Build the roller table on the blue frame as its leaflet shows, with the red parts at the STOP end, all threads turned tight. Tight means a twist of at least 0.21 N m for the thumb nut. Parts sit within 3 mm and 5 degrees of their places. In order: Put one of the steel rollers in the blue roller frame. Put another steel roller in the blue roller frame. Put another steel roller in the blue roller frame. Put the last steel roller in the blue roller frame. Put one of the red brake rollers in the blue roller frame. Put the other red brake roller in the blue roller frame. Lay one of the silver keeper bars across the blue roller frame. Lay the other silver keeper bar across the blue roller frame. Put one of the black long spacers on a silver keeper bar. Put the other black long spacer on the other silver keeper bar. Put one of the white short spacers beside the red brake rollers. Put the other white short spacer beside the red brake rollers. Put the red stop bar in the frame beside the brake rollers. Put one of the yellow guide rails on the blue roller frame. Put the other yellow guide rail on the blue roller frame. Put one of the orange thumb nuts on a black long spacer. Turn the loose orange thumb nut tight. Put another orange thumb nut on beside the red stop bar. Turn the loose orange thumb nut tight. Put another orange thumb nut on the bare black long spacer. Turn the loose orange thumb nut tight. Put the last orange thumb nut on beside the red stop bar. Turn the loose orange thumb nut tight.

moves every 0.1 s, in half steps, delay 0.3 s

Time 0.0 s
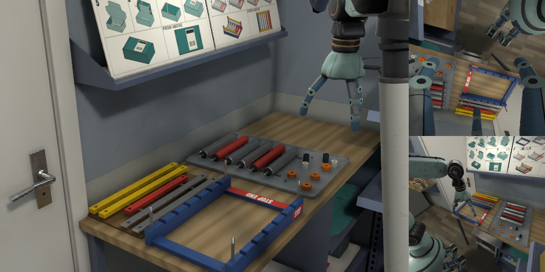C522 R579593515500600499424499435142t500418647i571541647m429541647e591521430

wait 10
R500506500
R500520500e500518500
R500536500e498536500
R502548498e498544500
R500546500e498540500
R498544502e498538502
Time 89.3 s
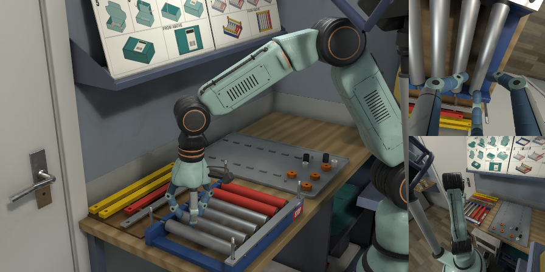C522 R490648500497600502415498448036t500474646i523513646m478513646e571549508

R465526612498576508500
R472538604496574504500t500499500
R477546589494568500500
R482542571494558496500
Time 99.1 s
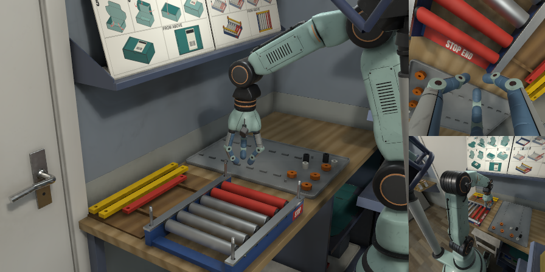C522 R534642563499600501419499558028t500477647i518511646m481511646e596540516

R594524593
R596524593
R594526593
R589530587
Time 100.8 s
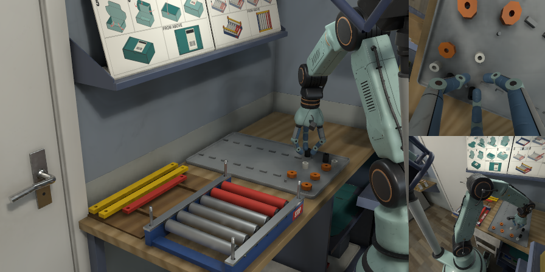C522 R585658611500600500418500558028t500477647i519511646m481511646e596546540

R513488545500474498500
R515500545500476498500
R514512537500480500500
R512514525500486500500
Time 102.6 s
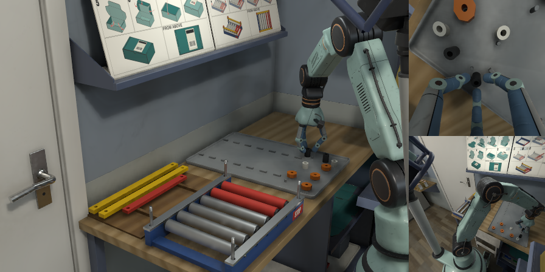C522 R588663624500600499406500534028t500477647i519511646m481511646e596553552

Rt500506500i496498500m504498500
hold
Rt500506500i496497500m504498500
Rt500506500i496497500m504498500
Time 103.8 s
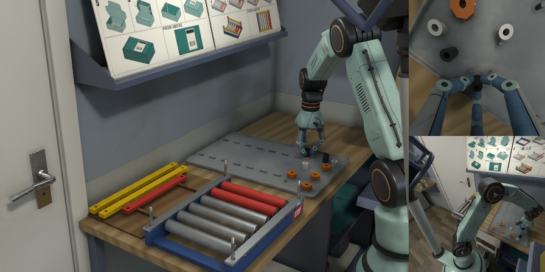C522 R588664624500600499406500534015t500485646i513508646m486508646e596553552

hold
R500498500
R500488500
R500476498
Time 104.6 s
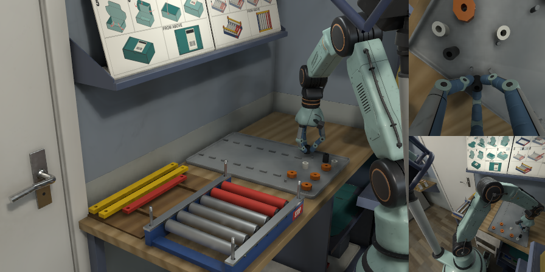C522 R588660623500600499407500536015t500485646i513508646m486508646e596551550

R423474420500520500500
R417476413500520500500
R413478411498520502500
R413480411498520502500
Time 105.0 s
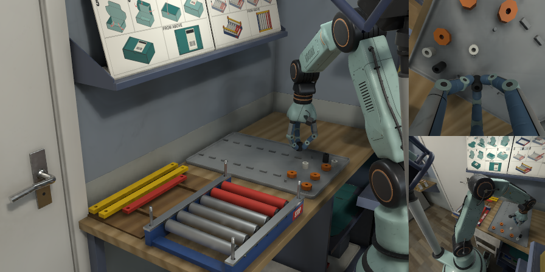C522 R575654610500600500412500548015t500485646i513508646m486508646e594546538

R412480407498520500500
R410480407498520500500
R413482409498520502500
R411484409498522502500
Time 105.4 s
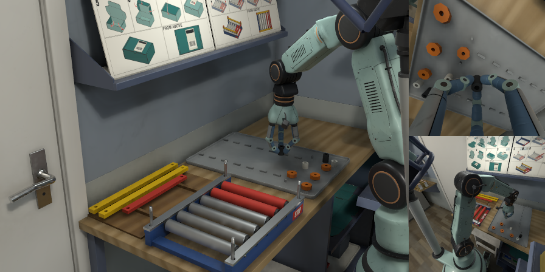C522 R557649590501600500421501561015t500485646i513508646m486508646e593542525

R411484409498522502500
R408484407498522502500
R408486407498522502500
R408488407498522502500
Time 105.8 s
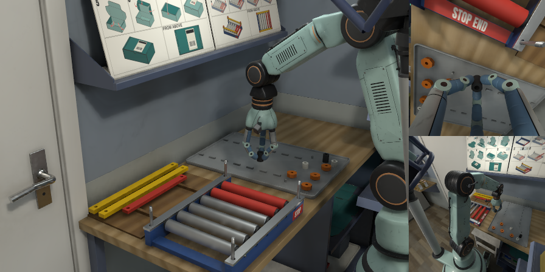C522 R540646573501600500430501571015t500485646i513508646m486508646e594541519

R411488409498522502500
R411488409498522502500
R408488407498522500500
R411490409498520500500
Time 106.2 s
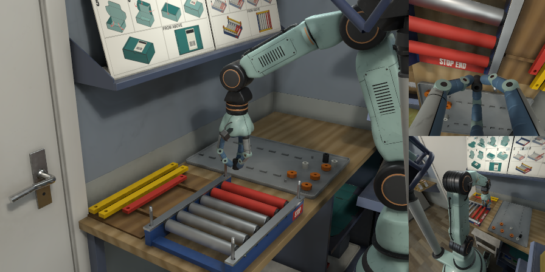C522 R519642550501600500444500583015t500485646i513508646m486508646e589542517

R410492407498520502500t500505498i495495498m507497497
R408492407498520502500
R408492407498522502500
R411492409498522502500
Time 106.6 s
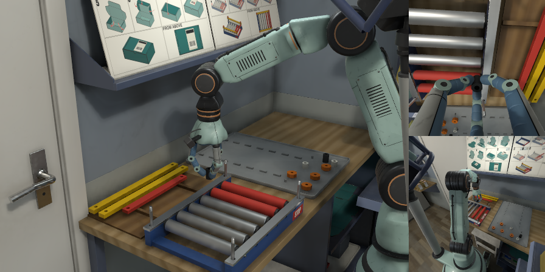C522 R500640530501600500458500591015t500485646i514508646m486508646e579546515

R417494415498520500500
R425496422498518500500
R438496438500516502500i493496496m505495497
R451496451500514502500
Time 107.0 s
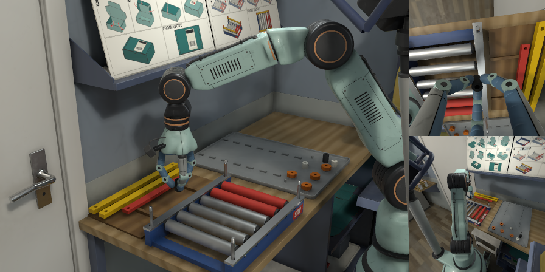C522 R481638510501600500473501596015t500485646i514507647m487509646e564553510

R468498468498510502500
R481500481
R494500492500502500500
hold
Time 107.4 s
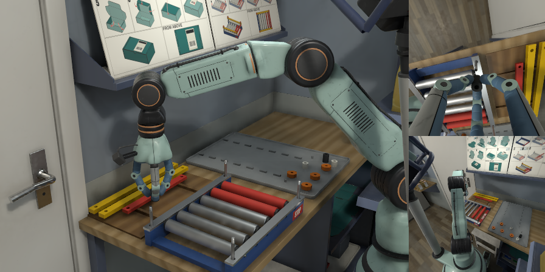C522 R470637499501600500483500599015t500485647i514507646m486508646e556559506

R500500500
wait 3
Ri494497497
hold
hold
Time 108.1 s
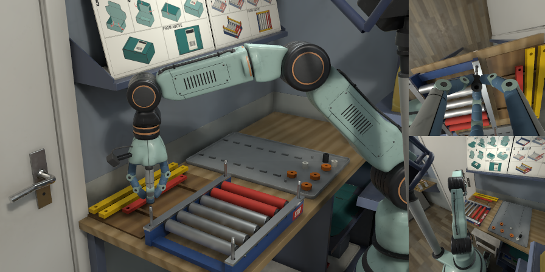C522 R469637498501600500485500599015t500485647i514507646m486508646e554561505

R500506500498500502500
R500512498496502502500
R500512500
R500510500
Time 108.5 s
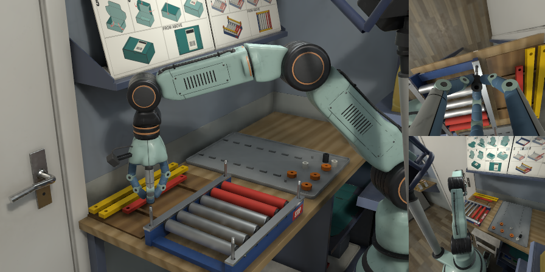C522 R469638498500600499485501599015t500485647i514508646m486508646e555561505

R500510500
R500510500
hold
hold
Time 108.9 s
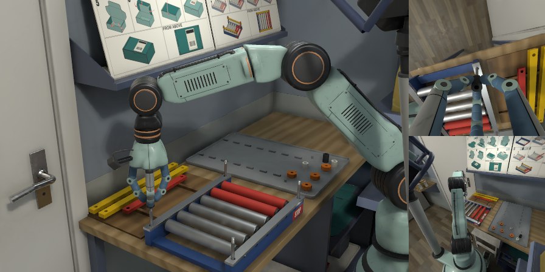C522 R469640497500600498486502599015t500485647i514508646m486508646e554561506

hold
R500508500
R500520500
R500534500
R500542500
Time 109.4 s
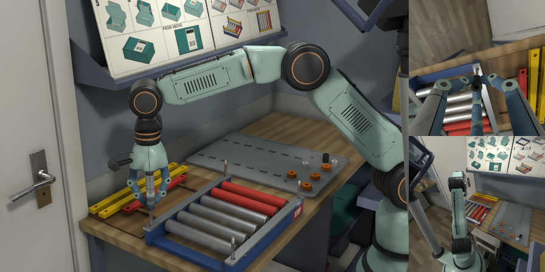C522 R469641498500600498486502599015t500485647i514508646m486508646e554561506

R500540500
R500532500
R500522500
R500514500t500504498i496497498m504497498
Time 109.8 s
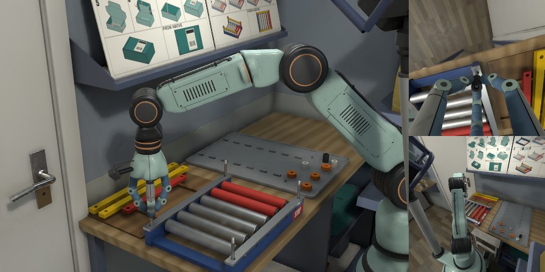C522 R469648498500600498486502599015t500485647i514508646m486508646e553563506

Rt500501499i499499499m501499499
R500502500t500499500i501501500m499501500
Rt500497500i503502500m497502500
Rt500497500
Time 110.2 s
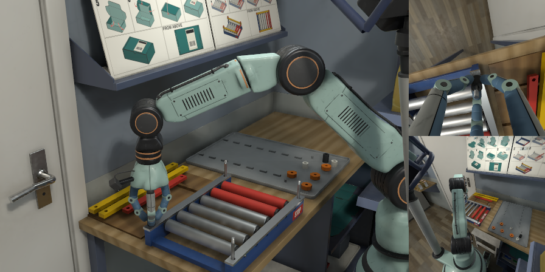C522 R469653498500600498486502599015t500485647i514508646m486508646e552564506

hold
Rt500498500
hold
hold
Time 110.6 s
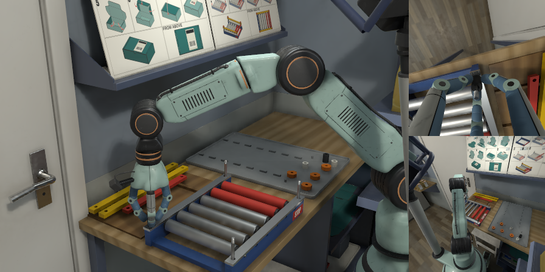C522 R469653498500600498486502599022t500481647i517509646m483510646e552564506

R500488500
R500472500t500497500i503502500m497501500
R502452500
R506436504498500502500
R521440519
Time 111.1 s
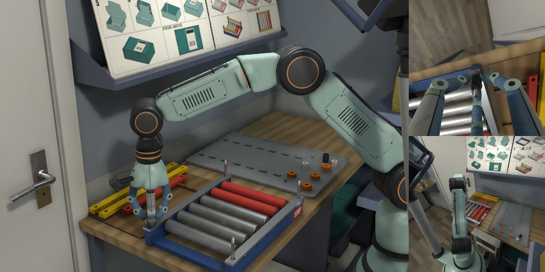C522 R469651498500600498486502599023t500480647i517509646m483510646e552564506

R542454536498502500500
R565476554500502500500
R582492569500502500500
R593504577500502498500
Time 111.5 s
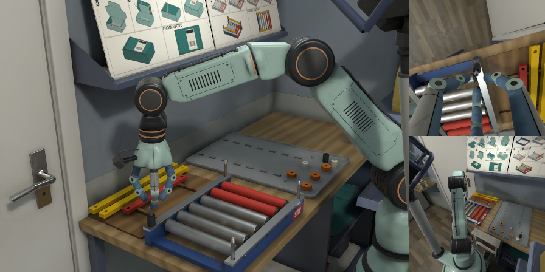C522 R473638501498600497486503599029t500478647i520511646m480511646e560557508

R595510579502502498500
R595514581502502498500
R595514581502502498500
R595512581502502498500
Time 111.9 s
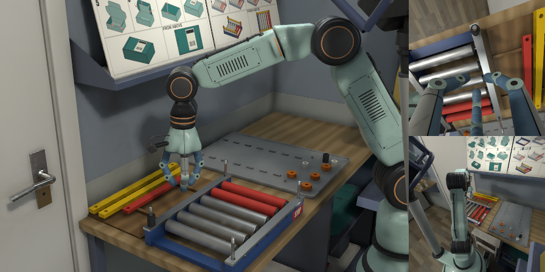C522 R493638518498600497488503599029t500477647i520511646m480511646e576547513

R595512581502502498500
R595512583502502498500
R593510583502502498500
R593512583502502498500
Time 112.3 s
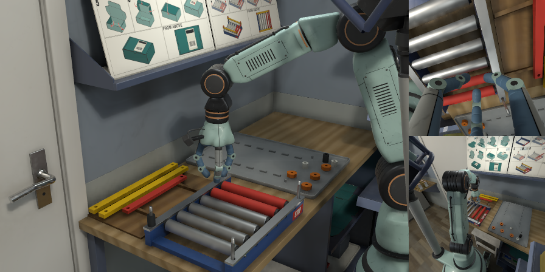C522 R513641536498600497489502599029t500477647i520511646m480511646e590541515

R593512581502502498500
R595512583
R593514581502502498500
R593514583504502498500
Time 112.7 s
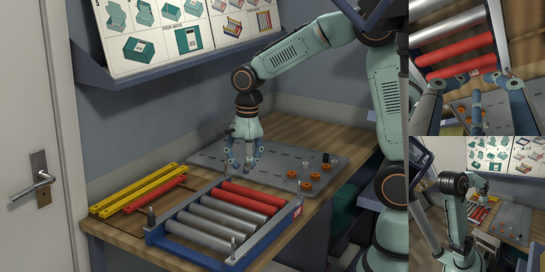C522 R534644553498600498491502600029t500477647i520511646m480511646e599539513

R595514583504502496500
R595514583502502496500
R595514585
R593512585502502498500
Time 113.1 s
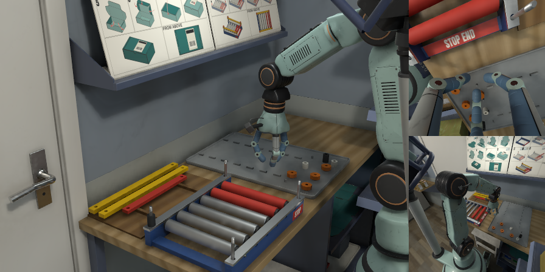C522 R554647571499600498492501600029t500477647i520511646m480511646e600538513

R593512583
R595512583502502498500
R595514583
R587520577502502496500
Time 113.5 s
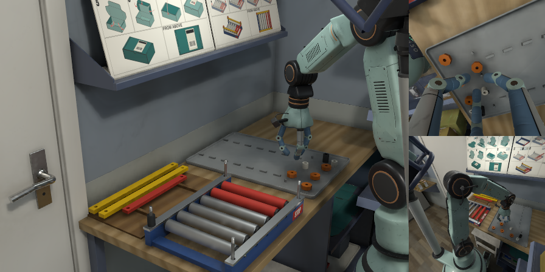C522 R575649589499600498494502600029t500477647i520511646m480511646e599540520

R576524570
R561524556502502498500
R549522543
R532518528
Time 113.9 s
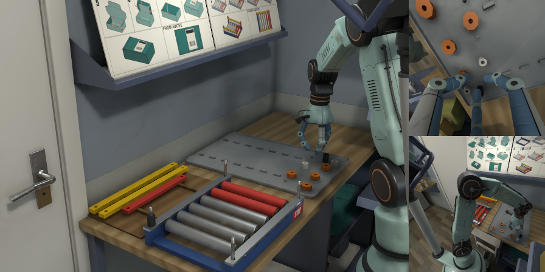C522 R594653605500600499495501600029t500477647i520511646m480511646e599543533

R517512519
R507506510
hold
hold
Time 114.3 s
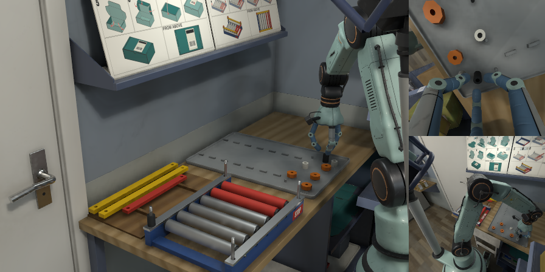C522 R601657612500600499496501600029t500477647i520511646m480511646e601546540

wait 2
R500508500
R500516500
R500524500
R500528500
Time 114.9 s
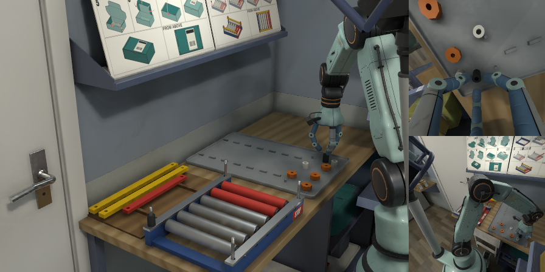C522 R601658612500600499496501600029t500477647i520511646m480511646e601546541

R500522500
R500514502
R500508500
hold
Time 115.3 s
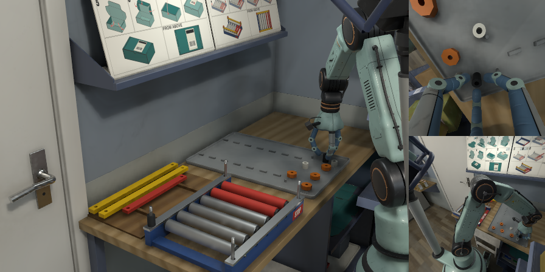C522 R601662612500600499496501600029t500477647i520511646m480511646e600547543

hold
Rt500505500i496498500m504498500
Ri491495500m509495500
Rt500505500
Rt500505500i496498500m504498500
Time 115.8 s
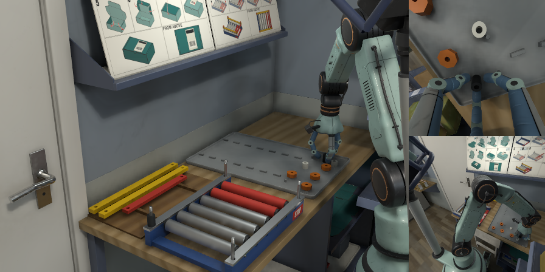C522 R601664612500600499496501600029t500477647i520511646m480511646e600548544

Rt500501499
Rt500504498i495497497m505498497
Rt500505497i493496496m507496496
Ri492495496m507496496
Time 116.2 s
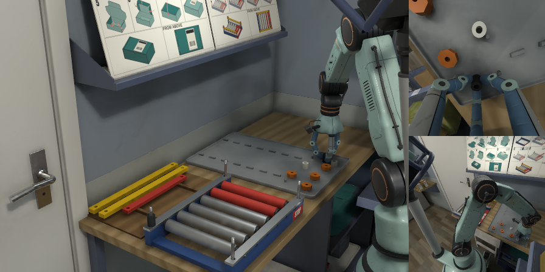C522 R601664612500600499496501600017t500482647i514508647m486508647e600548544

Ri493496497
hold
hold
R500488500
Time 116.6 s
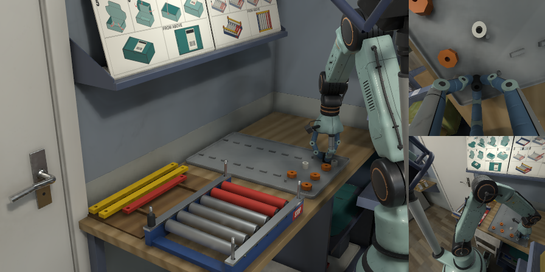C522 R601664612500600499496501600015t500483646i513508646m487507646e600548544

R498474498
R491470488500498500500
R483472475500494500500
R469478454500490500500
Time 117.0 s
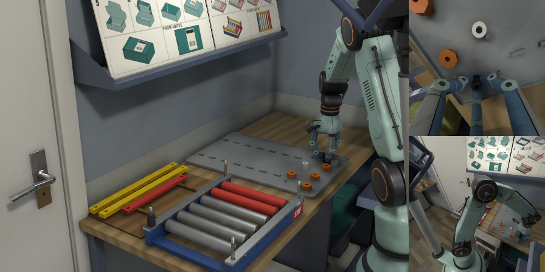C522 R601663612500600499496501600015t500483646i513507646m487507646e600547543

R454480433500488500500
R441480413500488500500
R434482400498488500500
R432482396498488500500
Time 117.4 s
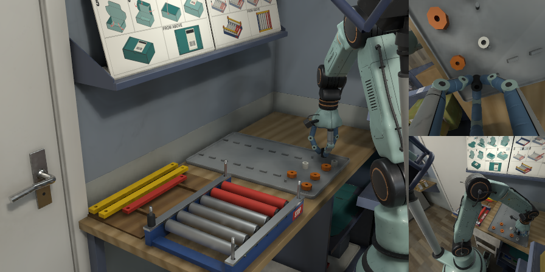C522 R598658607500600500492500600015t500483646i513507646m487507646e600544536

R430482396498488500500
R428482396498488500500
R428482396498488500500
R430482396498488502500
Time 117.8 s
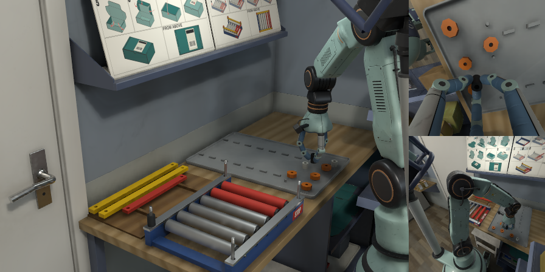C522 R582653583501600500481500598015t500483646i513507646m487507646e601538513

R430482396496488502500
R430482394496488502500
R432482392498488500500
R433484390498488500500
